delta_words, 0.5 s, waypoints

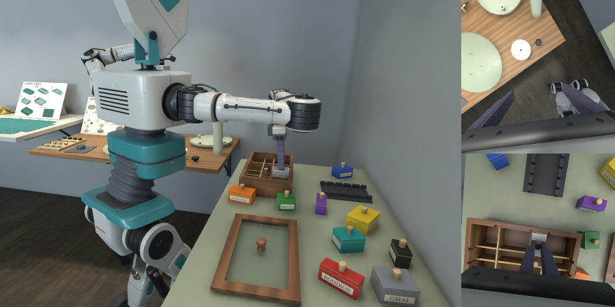R 202 390 1019, 10 99 -2, -22 0 -98, 15. L -348 204 1420, 0 100 0, 78 0 -62, 128. Camera 480, 1 32 95, 100 -2 0

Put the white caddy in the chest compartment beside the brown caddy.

R down 23 open 15 L right 0
